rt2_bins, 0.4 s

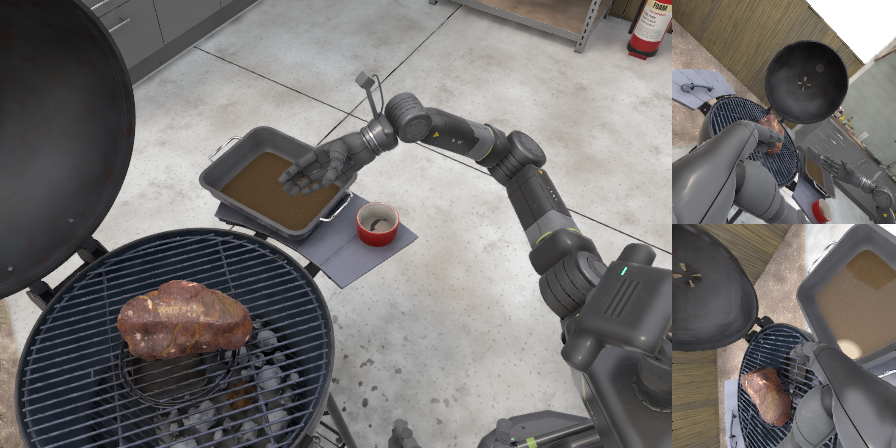R 548 -476 219, 74 67 -9, 49 -62 -61, 96, tips 17 -28 114, 21 121 115, 4 122 116, -12 122 112, -28 115 94. L 452 37 318, -17 -97 -19, -99 17 4, 96, tips 15 12 123, 21 -106 124, 4 -106 125, -13 -107 122, -28 -104 102. Camera 627 254 971, -12 -63 -77, -98 18 0

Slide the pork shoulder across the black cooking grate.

0 156 134 138 186 120 129 0 128 128 128 128 128 128 128 128 128 128 128 128 128 128 128 128 128 128 128 128 128 0 128 128 128 128 128 128 128 128 128 128 128 128 128 128 128
